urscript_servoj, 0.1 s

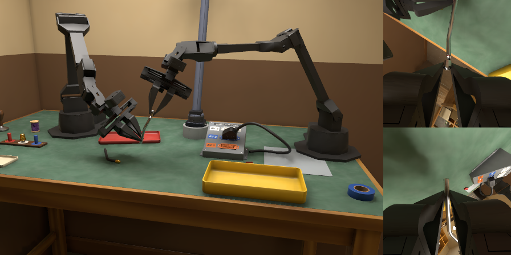R joints 39 7 129 81 38 -76, 295 -120 75, -1 77 -63, -76 41 50, 7. L joints 71 31 62 -30 62 101, 343 -59 173, 56 -25 -79, -22 87 -44, 11. Camera 1218 225 384, -94 -19 -27, -20 98 2
servoj([0.6849, 0.1208, 2.2460, 1.4073, 0.6581, -1.3288]) # right
rq_move(230) # right
servoj([1.2317, 0.5480, 1.0881, -0.5318, 1.0747, 1.7547]) # left
rq_move(213) # left

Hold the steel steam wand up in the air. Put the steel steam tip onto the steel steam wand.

rq_move(255) # right
servoj([1.2317, 0.5562, 1.0880, -0.5318, 1.0754, 1.7549]) # left
rq_move(251) # left
